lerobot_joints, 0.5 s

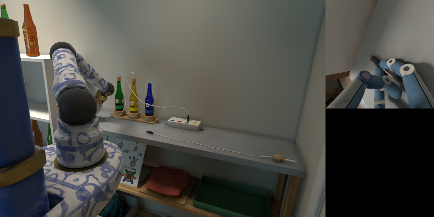R joints -56 62 -43 90 104 63 60, 542 410 14, 9 70 -71, -10 -70 -71, 15, tips 0 28 102, 9 3 146, -8 4 145. Torso joints 463. Base. Camera -408 -462 424, 89 36 -28, 38 -92 2
{"j1.pos": -55.6, "j2.pos": 61.5, "j3.pos": -43.5, "j4.pos": 89.8, "j5.pos": 103.7, "j6.pos": 63.4, "j7.pos": 60.1, "grip.pos": 11, "thumb_x.pos": 0.0, "thumb_y.pos": 28.2, "thumb_z.pos": 102.3, "index_x.pos": 8.7, "index_y.pos": 3.4, "index_z.pos": 145.5, "middle_x.pos": -8.5, "middle_y.pos": 3.9, "middle_z.pos": 145.2, "t1.pos": 462.8, "forward.pos": 0.0, "left.pos": 0.0, "turn_left.pos": 0.0}

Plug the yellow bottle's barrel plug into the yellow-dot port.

{"j1.pos": -55.6, "j2.pos": 61.8, "j3.pos": -43.3, "j4.pos": 89.6, "j5.pos": 103.8, "j6.pos": 63.3, "j7.pos": 60.0, "grip.pos": 9, "thumb_x.pos": 0.0, "thumb_y.pos": 28.2, "thumb_z.pos": 101.5, "index_x.pos": -7.2, "index_y.pos": -3.6, "index_z.pos": 133.6, "middle_x.pos": 6.6, "middle_y.pos": -3.6, "middle_z.pos": 133.9, "t1.pos": 462.6, "forward.pos": 0.0, "left.pos": 0.1, "turn_left.pos": 0.0}
